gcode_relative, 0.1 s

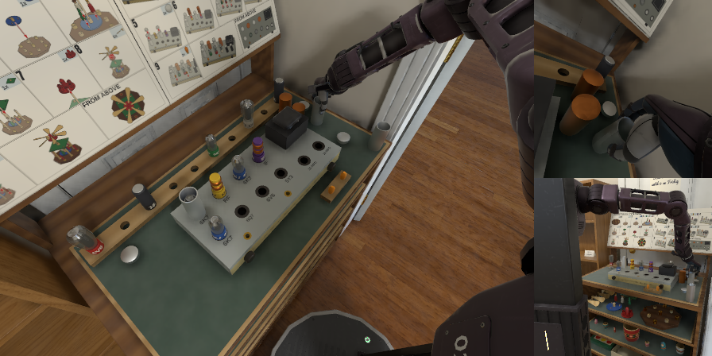R 295 -657 74, 0 1 -100, 45 -89 -1, 32, tips 13 16 104, 20 60 106, 5 60 105, -8 34 51, -17 33 46. Base. Camera 255 -15 614, 17 -54 -83, -96 -29 -1

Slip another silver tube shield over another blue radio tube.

G91 G1 X2.0 Y2.9 Z12.5 A0.0 B0.0 C1.4 S17.4
M100 (ring) 0.1 -0.1 -1.3
M100 (little) 0.0 0.0 -1.1
